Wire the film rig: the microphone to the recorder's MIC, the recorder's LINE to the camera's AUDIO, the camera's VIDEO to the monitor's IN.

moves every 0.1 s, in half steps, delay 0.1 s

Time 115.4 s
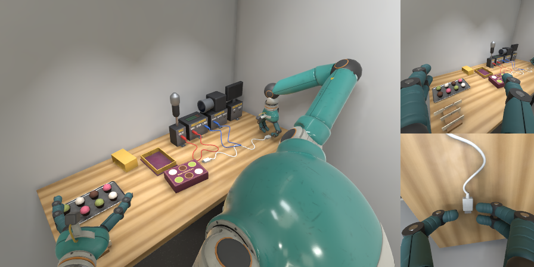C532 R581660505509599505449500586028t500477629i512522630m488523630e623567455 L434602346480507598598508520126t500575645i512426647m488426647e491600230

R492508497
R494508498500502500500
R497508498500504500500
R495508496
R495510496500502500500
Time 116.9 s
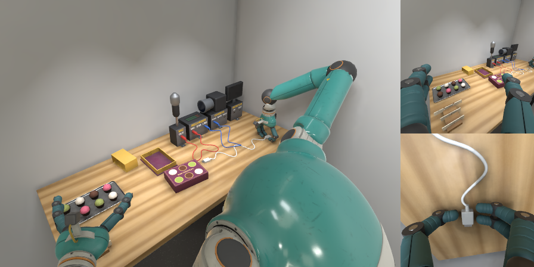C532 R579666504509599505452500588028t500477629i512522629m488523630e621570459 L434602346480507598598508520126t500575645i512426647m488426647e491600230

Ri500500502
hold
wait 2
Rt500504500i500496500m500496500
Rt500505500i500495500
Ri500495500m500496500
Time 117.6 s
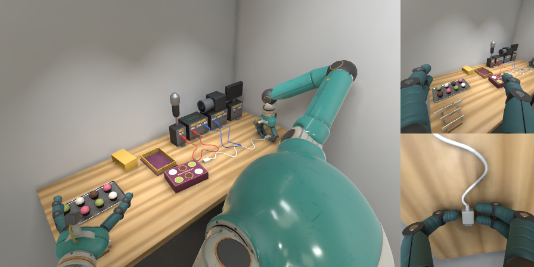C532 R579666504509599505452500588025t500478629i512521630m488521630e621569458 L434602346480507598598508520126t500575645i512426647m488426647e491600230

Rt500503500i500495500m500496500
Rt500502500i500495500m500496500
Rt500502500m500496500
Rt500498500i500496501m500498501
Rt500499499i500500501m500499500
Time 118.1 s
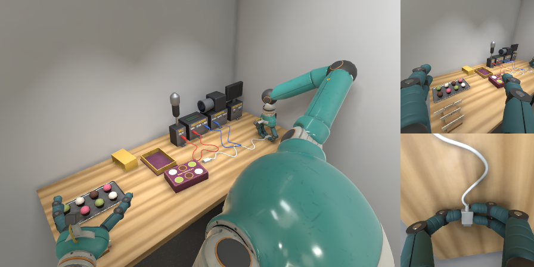C532 R579666504509599505452500588016t500482630i512514630m488516631e621569458 L434602346480507598598508520126t500575645i512426647m488426647e491600230

Rt500502498i500499499m500499499
Rt500505497i500498498m500497498
Rt500506498
R500498500i500497499m500495498
R500494500t500504499
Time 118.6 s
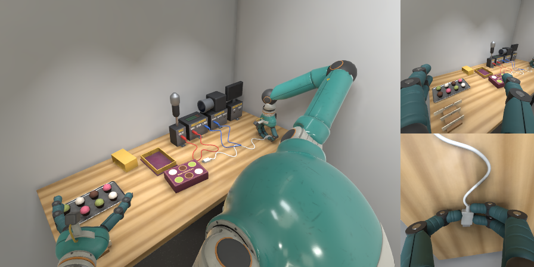C532 R579666504509599505452500588013t500484628i512512629m488516630e621569458 L434602346480507598598508520126t500575645i512426647m488426647e491600230

R500488500
R500484500t500505498i500497499m500495498
R500480500
R500478500i500497499
R500480500
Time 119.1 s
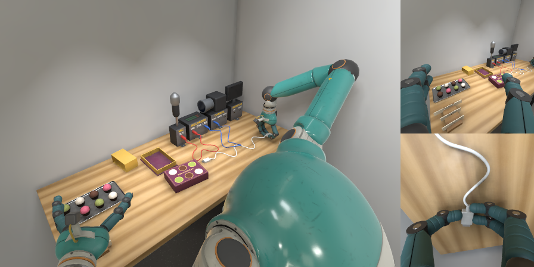C532 R579661504509599505452500588012t500484629i512512629m488515630e622568457 L434602346480507598598508520126t500575645i512426647m488426647e491600230

R500482500
hold
R500496500
hold
hold
hold
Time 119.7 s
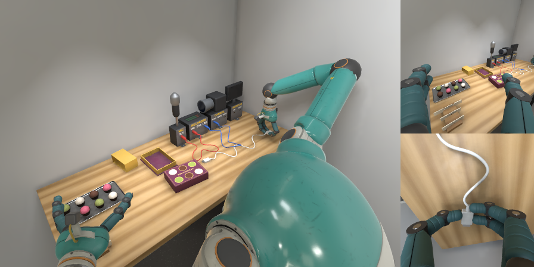C532 R579659504509599505452500588012t500484629i512512630m488515630e622567455 L434602346480507598598508520126t500575645i512426647m488426647e491600230

R500492500t500510495i500493497m500491496
R500480500t500515491i500488494m500486493
R502456501t500518489i500486493m500484492
R500430503504496501500i500487493
R498412499513486502500t500518488i500487493m500483492
R498408496525478504500m500483491e534484438
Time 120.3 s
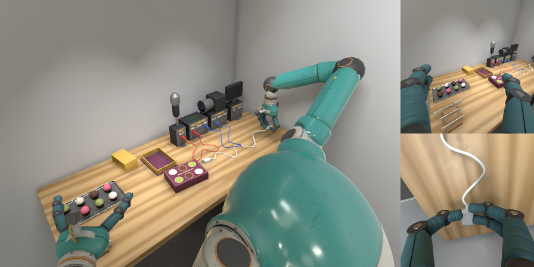C532 R579649504509599506451499587011t500485629i512510629m488515630e624565452 L434602346480507598598508520126t500575645i512426647m488426647e491600230

R494414498532468501500t500518488e548512443
R488428503534458498500e551536463
R476446509533452493500e540548490
R465458516530450487500e523542510
R458474519525446484500e503524520
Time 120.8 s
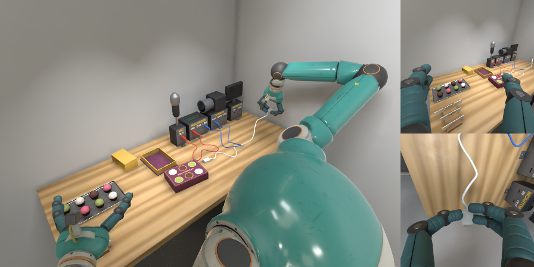C532 R576628505502593536425478562010t500485629i512510629m488515631e635569440 L434602346480507598598508520126t500575645i512426647m488426647e491600230

R454486521523444480500
R456494522520444477500
R457500520516444475500
R456502522515446474500
R456502522513446472500
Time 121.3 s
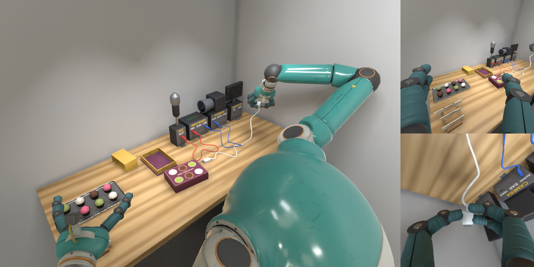C532 R564624511495585553401487512010t500485629i512509629m488515631e633572446 L434602346480507598598508520126t500575645i512426647m488426647e491600230

R455504523509446472500
R455510526504446471500
R453520532496446472500
R455530533488450473500
R458540536475456476500
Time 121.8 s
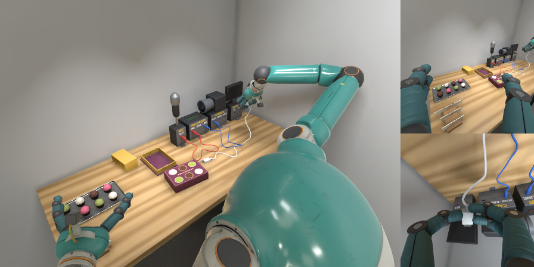C532 R550628519489585552411515456010t500485629i512510629m488515631e624576461 L434602346480507598598508520126t500575645i512426647m488426647e491600230

R465548536464462481500
R471556536456470485500
R473564535452480487500
R472572537463488489500
R473576535479492494500
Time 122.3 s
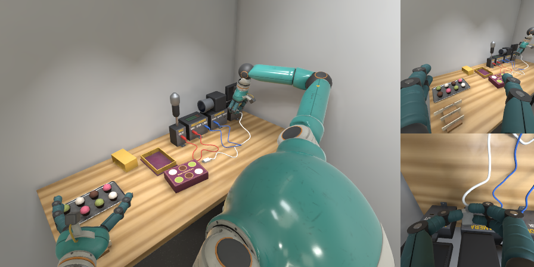C532 R542641527492598517429507430010t500485629i512510629m488515631e609586476 L434602346480507598598508520126t500575645i512426647m488426647e491600230

R481558526491496498500
R489534514
R497512508
hold
R500500500
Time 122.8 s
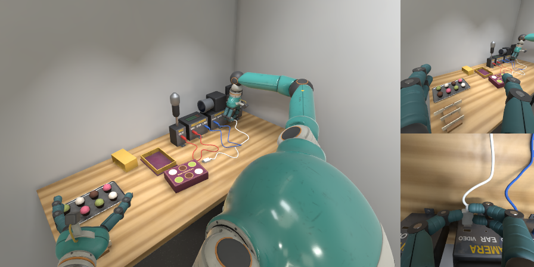C532 R537654532494600506432501427010t500485629i512510629m488515631e599594483 L434602346480507598598508520126t500575645i512426647m488426647e491600230

hold
hold
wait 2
R498500503500502500500
R494502505500506500500
R491504506500506497500
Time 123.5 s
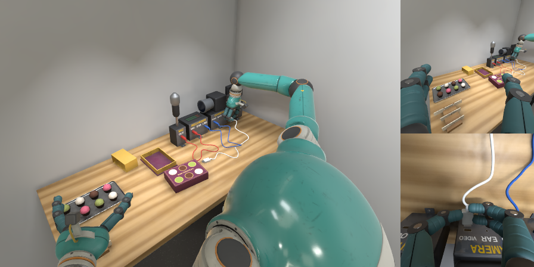C532 R537654533494600507431501428010t500485629i512510629m488515631e599594483 L434602346480507598598508520126t500575645i512426647m488426647e491600230

R491504506500504497500
R492502507500504500500
R492502507500504500500
R492502507
R492502507
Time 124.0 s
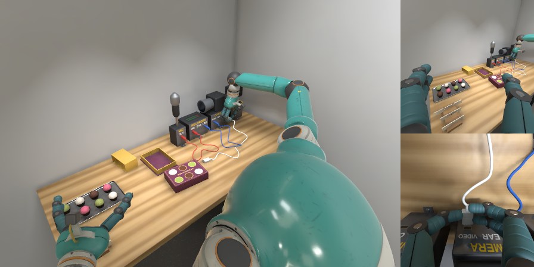C532 R535655534496600506428501431010t500485629i512510629m488515631e596596484 L434602346480507598598508520126t500575645i512426647m488426647e491600230

R494500508
R495500506
R496500505
hold
hold
R495500506t500519487i500486492m500482491
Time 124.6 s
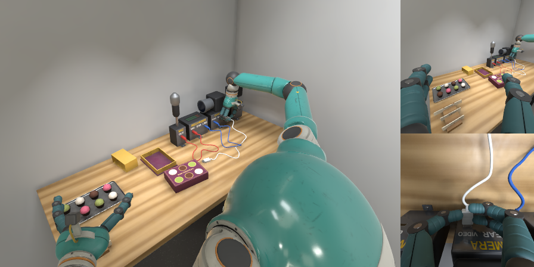C532 R534655536496600506428502431010t500485629i512510629m488515631e594597485 L434602346480507598598508520126t500575645i512426647m488426647e491600230

R493500510
R489500512
R486500515
R485500516
R484500518
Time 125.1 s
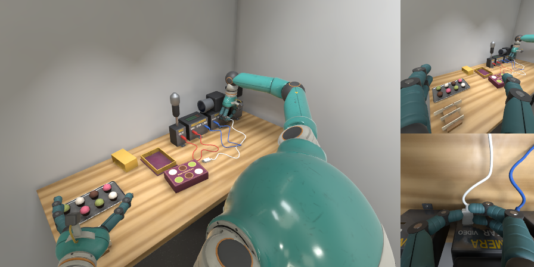C532 R533655537496600506428502431010t500485629i512510630m488516631e592598485 L434602346480507598598508520126t500575645i512426647m488426647e491600230

R483502520
R483502520t500520486m500481489
R482502524
R478502526503500502500
R498504503502500501500
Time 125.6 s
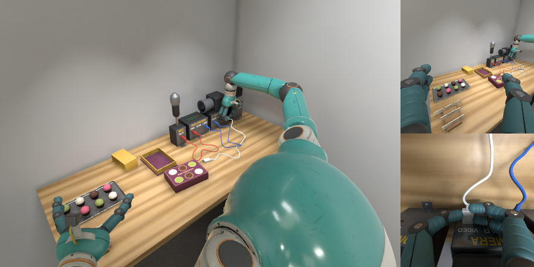C532 R532655537497600506428502431010t500485630i512510630m488516631e590599486 L434602345480506598598508520126t500575645i512426647m488426647e491600230

hold
hold
hold
hold
hold
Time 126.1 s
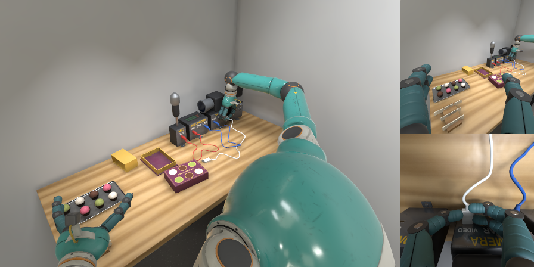C532 R532655537496600506428502431010t500485630i512510630m488516631e591598486 L434602346480507598598508520126t500575645i512426647m488426647e491600230

R495502504502500501500
R497502500
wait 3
R498502499
R500502497
hold
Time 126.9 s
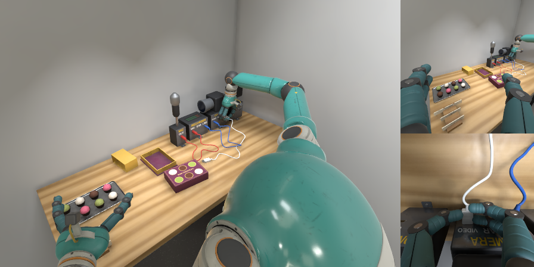C532 R532655537496600507428502431010t500485630i512510630m488515631e592598485 L434602346480507598598508520126t500575645i512426647m488426647e491600230

hold
R497502500m500481490
R496502502t500514491i500491495m500487493
Rt500502497i500503499m500498497
Rt500493501i500511501m500506499
R500500500t500492500i500513501m500507500
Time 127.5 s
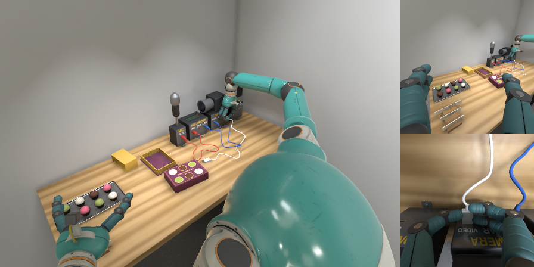C532 R532655537496600507428502431011t500484630i512510629m488515631e592598486 L434602346480507598598508520126t500575645i512426647m488426647e491600230

R501496498t500491500i500514502m500507500
R502486497t500495500m500504501
R506474492t500499499i500502500m500501500
R523456472502500501500t500501500i500499500
R539446449504500501500
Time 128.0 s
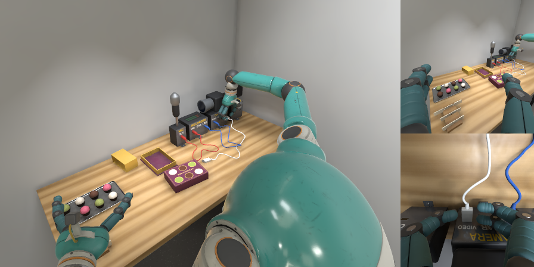C532 R533652536496600507428502431031t500475629i512524631m488523631e593597485 L434602346480507598598508520126t500575645i512426647m488426647e491600230

R535456427513494502500i500498500
R520476410522488507500
R494490402528482506500
R466496402529474504500
R451500408526464502500
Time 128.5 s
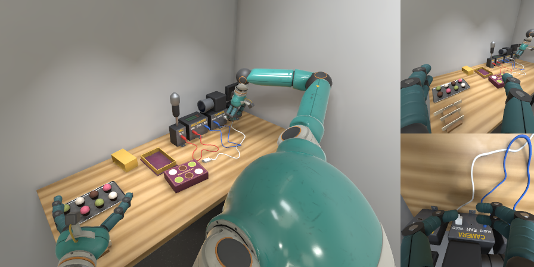C532 R539642516491597524433512426028t500477629i512522630m488522630e612583473 L434602346480507598598508520126t500575645i512426647m488426647e491600230

R451502415520456497500
R453502419510452493500
R454500425502448487500
R453500429495446484500
R455500431489446482500
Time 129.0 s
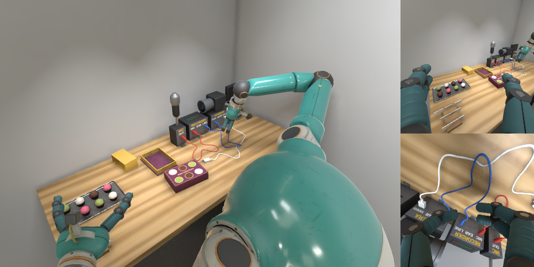C532 R525642492483593532474527407028t500477629i512522630m488522630e608586476 L434602346480507598598508520126t500575645i512426647m488426647e491600230

R455500431483448482500e441526535
R453498429479450484500e432526534
R450500427478456486500
R451506423477460488500
R453526427480466493500
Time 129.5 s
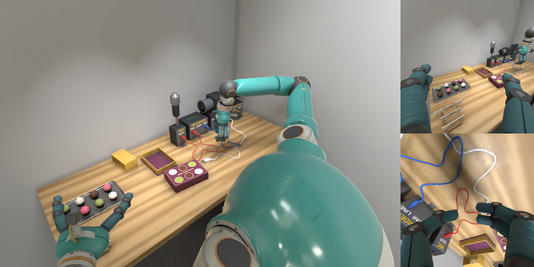C532 R514642474487599510519513403028t500477629i512522630m488522630e594592484 L434602346480507598598508520126t500575645i512426647m488426647e491600230

R458550436484474498500
R474566458490484500500
R489568482496492499500
R498550493
R500530497
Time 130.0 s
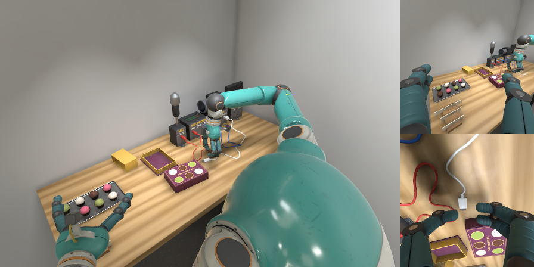C532 R505655459491599496540500408028t500477629i512522630m488522630e580603488 L434602346480507598598508520126t500575645i512426647m488426647e491600230

R500512500
hold
hold
hold
R499504504
R500506507500502500500
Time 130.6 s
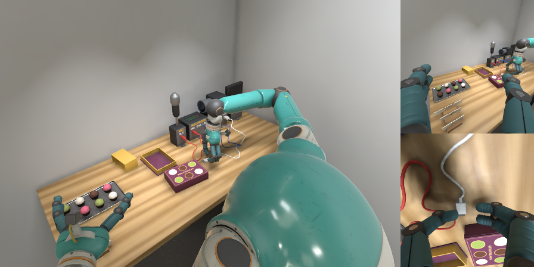C532 R505660459490599496540500408028t500477629i512522630m488522630e580604488 L434602346480507598598508520126t500575645i512426647m488426647e491600230

R501508508500504500500
R501508508
R500508510502502501500
R498506509502502501500
R500508507500502500500
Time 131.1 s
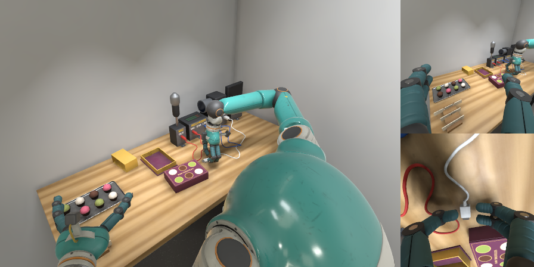C532 R505662462490599496537500407028t500477629i512522630m488522630e581605488 L434602346480507598598508520126t500575645i512426647m488426647e491600230

R501510506500502500500
R500510503500502500500
R500510500
R500512500
R500512500
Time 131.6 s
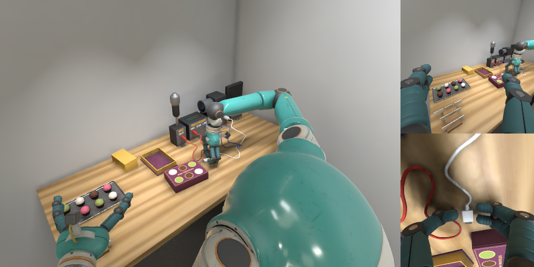C532 R505664462490599496536500407028t500477629i512522630m488522630e581606488 L434602346480507598598508520126t500575645i512426647m488426647e491600230

R500510500e500498500
R500510500e500496500
R500510500
R500498500
Ri500501502
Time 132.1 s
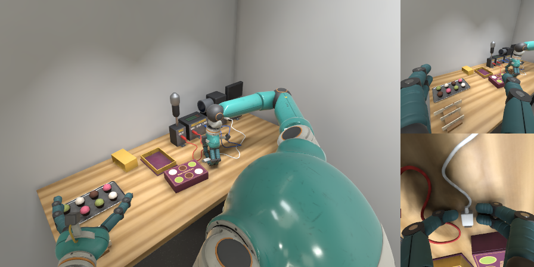C532 R505666462490599496536500407028t500477629i512521630m488522630e581606488 L434602346480507598598508520126t500575645i512426647m488426647e491600230

hold
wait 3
Rt500505500i500495500m500495500
hold
Rm500495500
Rt500503500i500495500m500495500
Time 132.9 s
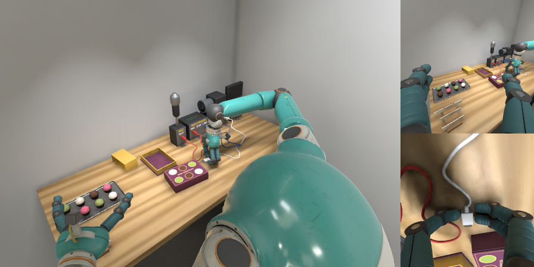C532 R505666462490599496536500407020t500481629i512518630m488519630e581606488 L434602346480507598598508520126t500575645i512426647m488426647e491600230

Rt500502500i500495500m500495500
Rt500503500m500495500
Rt500498500i500495500m500501500
Ri500495500
Ri500495500
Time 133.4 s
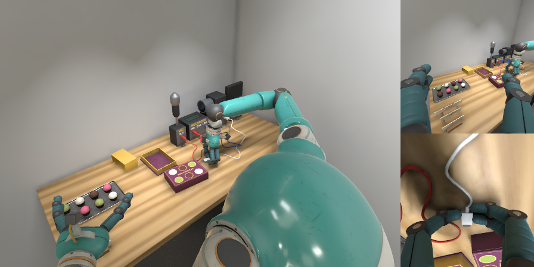C532 R505666462490599496536500407016t500481630i512512631m488516631e581606488 L434602346480507598598508520126t500575645i512426647m488426647e491600230

Ri500495500
Ri500495500
Ri500495500
Ri500495500
Ri500494500
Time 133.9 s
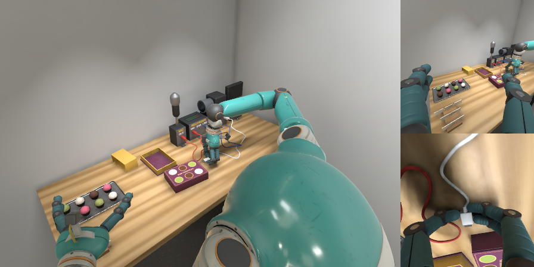C532 R505666462490599496536500407015t500479630i512507631m488517631e581606488 L434602346480507598598508520126t500575645i512426647m488426647e491600230

hold
Ri500494499
Rt500505498i500498498m500498499
Rt500508497i500496497m500496498
Rt500509496i500495496m500495498
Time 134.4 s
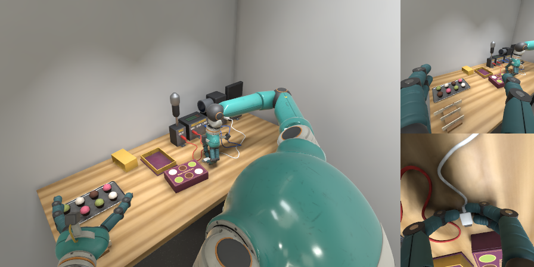C532 R505666462490599497536500407013t500480630i512505631m488516630e581606488 L434602346480507598598508520126t500575645i512426647m488426647e491600230

R500500500t500508497
R500496500
R500488500
R500484500m500495498
R500480500
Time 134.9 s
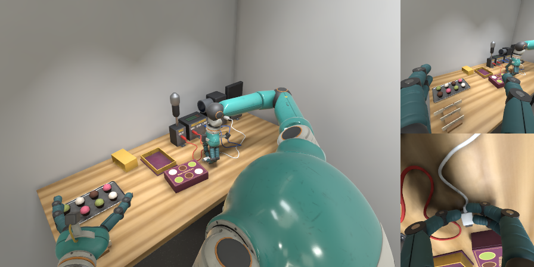C532 R505664462490599496536500407012t500482630i512506631m488516630e581605488 L434602346480507598598508520126t500575645i512426647m488426647e491600230

R500478500
R500478500
R500482500
hold
hold
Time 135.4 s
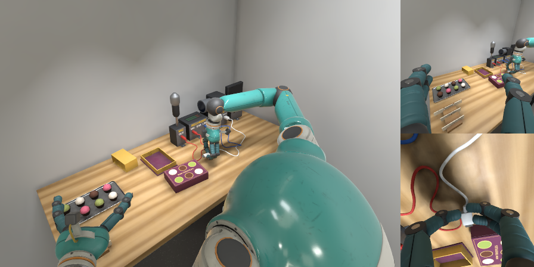C532 R505659462490599497536500407012t500482630i512506631m488516630e582603488 L434602346480507598598508520126t500575645i512426647m488426647e491600230

R500500500
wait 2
R500492500t500508496i500493496
R502478501t500509496m500494498
R509452502500502500500i500492496
R520432500500504500500
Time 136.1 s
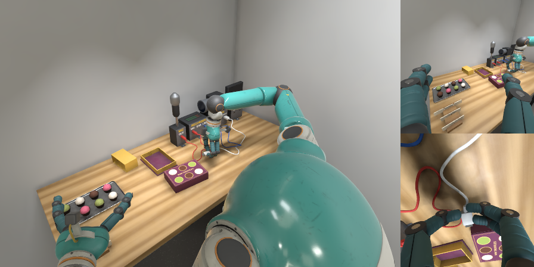C532 R505655463490599496536500407012t500482630i512506631m488516631e582602488 L434602346480507598598508520126t500575645i512426647m488426647e491600230

R550432500502508497500
R582444501504514495500m500493497
R599462505502520494500
R604476511499524492500
R602484524499530492500
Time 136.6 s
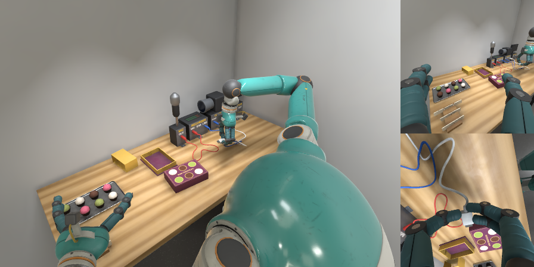C532 R527640464494600500521501402011t500482630i512506632m488516631e604587479 L434602346480507598598508520126t500575645i512426647m488426647e491600230

R595486537500536490500
R585490549503542492500
R578492559505546496500e562462431
R574494561508548499500
R569494562513548502500
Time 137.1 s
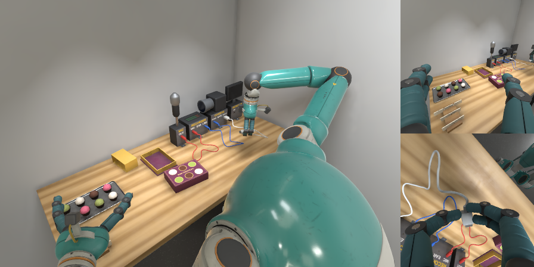C532 R548638476499600503486503401011t500482630i512506632m488516631e621576463 L434602346480507598598508520126t500575645i512426647m488426647e491600230

R562496567518548506500
R553500570523548510500
R538504579523546510500
R522508587522544511500
R506512595515540514500e490510523
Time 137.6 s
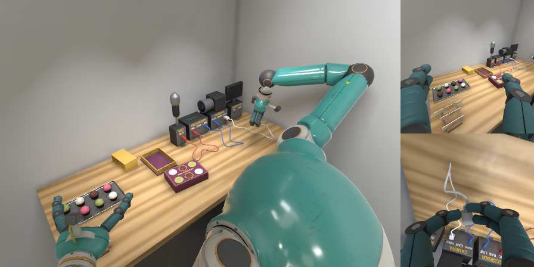C532 R562638496496597522443516419011t500482630i512506632m488516631e630569449 L434602346480507598598508520126t500575645i512426647m488426647e491600230

R494516598508536513500
R488518606496530512500
R486520608486526509500
R482524607479520504500
R476532602476514502500
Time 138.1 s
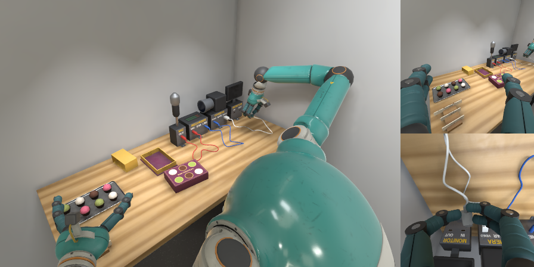C532 R560642524493598521420507440011t500482630i512506632m488516631e622576462 L434602346480507598598508520126t500575645i512426647m488426647e491600230

R468544589480508500500
R463548572486504499500
R471538546
R482522524
R493508510
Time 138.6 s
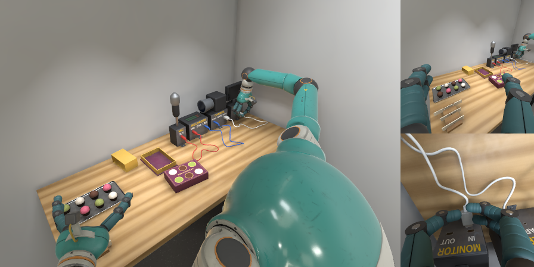C532 R551653543494600506417498444011t500482630i512506632m488516631e602593481 L434602346480507598598508520126t500575645i512426647m488426647e491600230

hold
hold
R498502503
R494502508
R490504510
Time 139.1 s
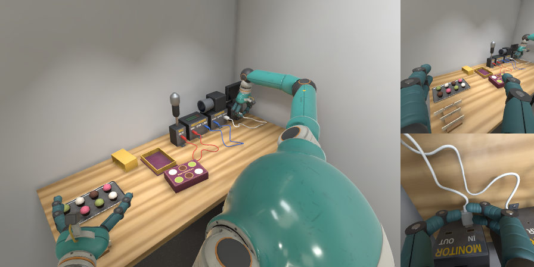C532 R551654544494600507417499444011t500482630i512506632m488516631e602594482 L434602346480507598598508520126t500575645i512426647m488426647e491600230

R489506512
R490506510
R494504508
hold
R500500500
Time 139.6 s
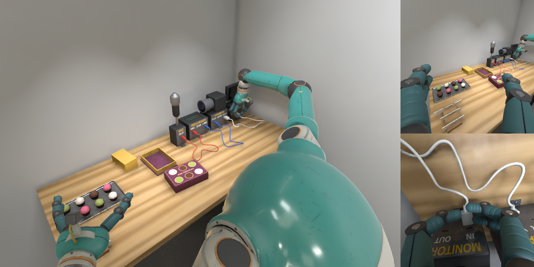C532 R548655546494600507417498444011t500482630i512506632m488516631e598596483 L434602346480507598598508520126t500575645i512426647m488426647e491600230

hold
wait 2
R500500500497498500500
hold
R500500500500500500500
hold
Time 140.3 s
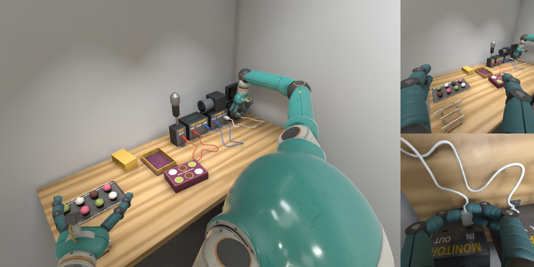C532 R548655546493600506418498443011t500482630i512506632m488516631e598596484 L434602346480507598598508520126t500575645i512426647m488426647e491600230

hold
R499498502
R498498503499500502500
R495498504498500503500
R494498505
R494498505
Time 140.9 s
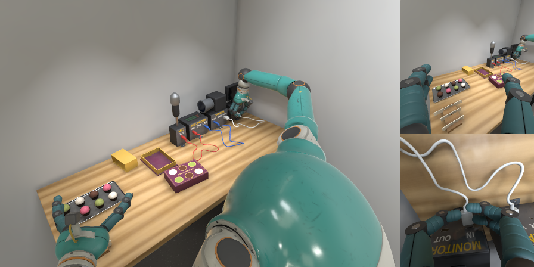C532 R548655547492600505417496444011t500482630i512506632m488516631e597597484 L434602346480507598598508520126t500575645i512426647m488426647e491600230

R495500506
R496500505
hold
R498500503500500500500
hold
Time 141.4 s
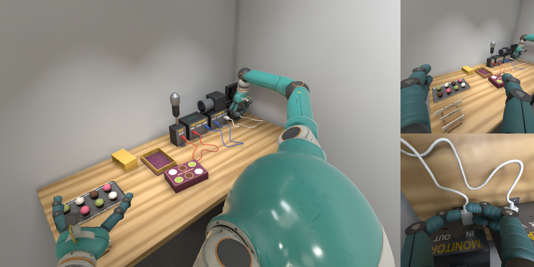C532 R548655547492600505417496444011t500482630i512506632m488516631e596597484 L434602346480507598598508520126t500575645i512426647m488426647e491600230

hold
Rt500513493i500489493m500490495
R496500505t500517490i500486491m500487493
R495500506
R491500508i500485491
R488500513
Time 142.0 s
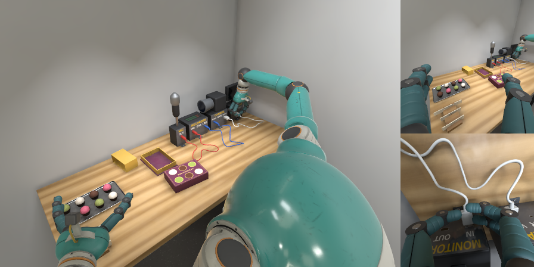C532 R548655547493600504417496444011t500482630i512505632m488515630e596597484 L434602346480507598598508520126t500575645i512426647m488426647e491600230

R486500515
R485500516
R483502520
R483502520
R483502520
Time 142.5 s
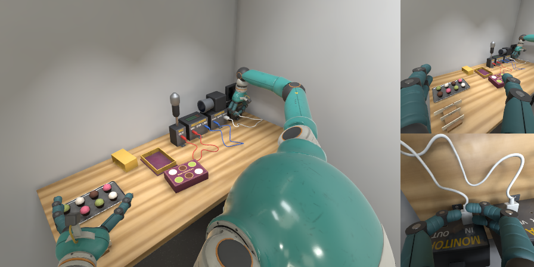C532 R546654548493600504417496444011t500482630i512505631m488515630e593599485 L434602346480507598598508520126t500575645i512426647m488426647e491600230

R480504523
R496504505500500500500
R498504503502500501500
hold
hold
